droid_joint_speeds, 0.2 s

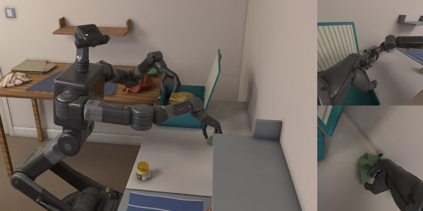R joints 93 4 -95 56 65 -54 43, 670 48 46, 0 0 -100, 95 32 0, 23, tips 15 28 125, 21 66 126, 4 66 125, -12 67 122, -28 68 109. L joints 36 57 -2 127 83 -74 47, 436 207 222, 1 -64 -77, -98 13 -12, 45, tips 15 -17 124, 21 -77 125, 4 -77 125, -13 -77 122, -28 -79 109. Torso joints 208. Base. Camera 648 -1471 951, -14 89 -44, 99 16 0

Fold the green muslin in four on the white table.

[-0.01, -0.02, 0.01, -0.02, 0.00, 0.01, 0.00, 0.76, 0.000, 0.000, 0.000, 0.000, 0.000, 0.000, 0.000, 0.000, 0.000, 0.000, 0.000, 0.000, 0.000, 0.000, 0.000, 0.02, 0.00, -0.02, 0.01, -0.01, -0.01, 0.02, 0.53, 0.000, 0.000, 0.000, 0.000, 0.000, 0.000, 0.000, 0.000, 0.000, 0.000, 0.000, 0.000, 0.000, 0.000, 0.000, 0.000, 0.000, 0.000, 0.00]
